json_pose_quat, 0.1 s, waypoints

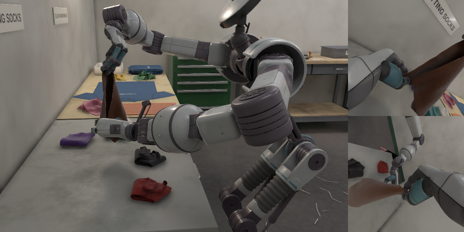R 691 43 1186, 50 29 -82, -50 86 0, 0, tips 23 51 152, 30 72 154, 6 69 152. L 700 116 975, 23 -92 -31, -97 -21 -8, 0, tips 22 -50 152, 30 -70 154, 6 -67 153. Base. Camera 586 1332 1394, -12 -95 -30, -99 12 1
{"right": {"position": [0.691, 0.043, 1.186], "rotation": [0.290, -0.247, 0.921, 0.080], "gripper": 0.000, "thumb": [0.023, 0.051, 0.152], "index": [0.030, 0.072, 0.154], "middle": [0.006, 0.069, 0.152]}, "left": {"position": [0.700, 0.116, 0.975], "rotation": [0.342, 0.615, -0.527, 0.478], "gripper": 0.000, "thumb": [0.022, -0.050, 0.152], "index": [0.030, -0.070, 0.154], "middle": [0.006, -0.067, 0.153]}, "base": [0.000, 0.000, 0.000]}

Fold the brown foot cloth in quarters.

{"right": {"position": [0.691, 0.044, 1.186], "rotation": [0.290, -0.242, 0.923, 0.078], "thumb": [0.023, 0.059, 0.149], "index": [0.029, 0.064, 0.151], "middle": [0.006, 0.068, 0.152]}, "left": {"position": [0.701, 0.116, 0.975], "thumb": [0.023, -0.062, 0.148], "index": [0.029, -0.061, 0.151], "middle": [0.006, -0.064, 0.152]}}
